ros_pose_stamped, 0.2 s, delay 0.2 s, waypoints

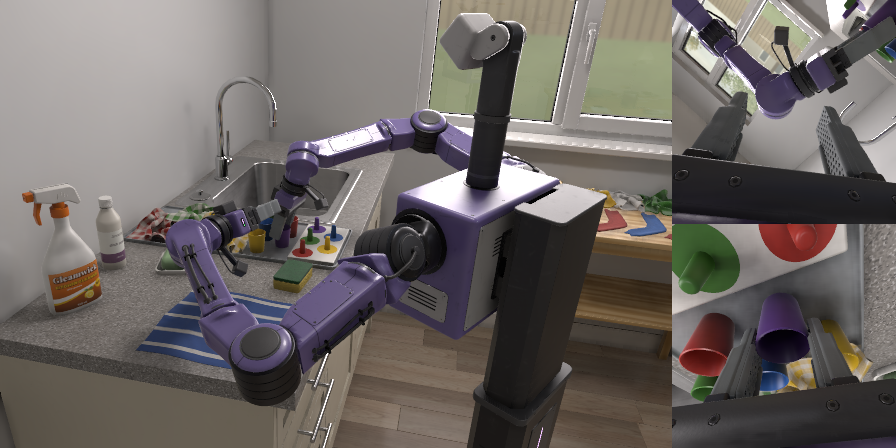R 547 91 964, 27 12 -96, -39 92 0, 43. L 425 245 1100, 20 -98 0, 88 18 -45, 66. Base. Camera -428 911 1555, 63 -66 -41, -71 -70 4
right_pose: {position: {x: 0.5474, y: 0.0910, z: 0.9642}, orientation: {x: -0.196, y: 0.969, z: 0.032, w: 0.146}}
right_gripper: {position: 0.0435}
left_pose: {position: {x: 0.4254, y: 0.2448, z: 1.0996}, orientation: {x: 0.309, y: 0.637, z: -0.560, w: 0.430}}
left_gripper: {position: 0.0660}
base: {forward: 0.0000, left: 0.0000, turn_left: 0.000}

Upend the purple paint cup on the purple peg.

right_pose: {position: {x: 0.5465, y: 0.0913, z: 1.0171}, orientation: {x: -0.190, y: 0.971, z: 0.028, w: 0.143}}
right_gripper: {position: 0.0409}
left_pose: {position: {x: 0.4250, y: 0.2444, z: 1.0999}, orientation: {x: 0.309, y: 0.637, z: -0.560, w: 0.430}}
